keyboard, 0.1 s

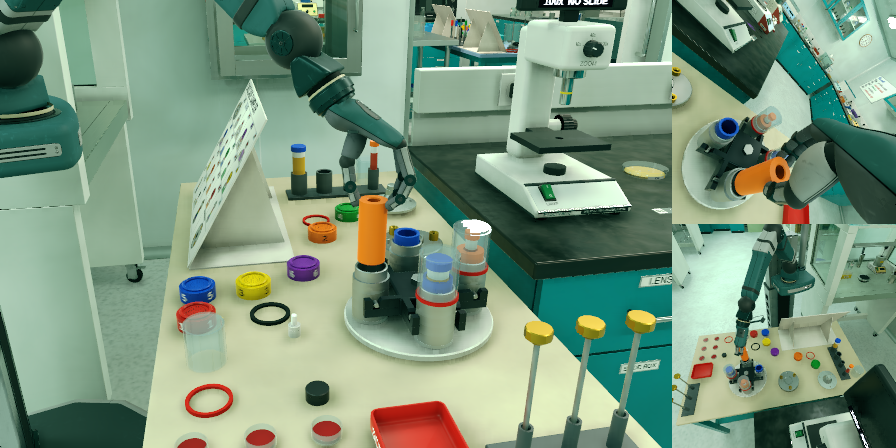R 54 285 773, -3 98 -18, 99 0 -15, 33, tips 16 22 124, 21 70 125, 4 70 125. Base. Camera 485, 0 39 92, 100 0 0

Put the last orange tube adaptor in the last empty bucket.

> f4 x15
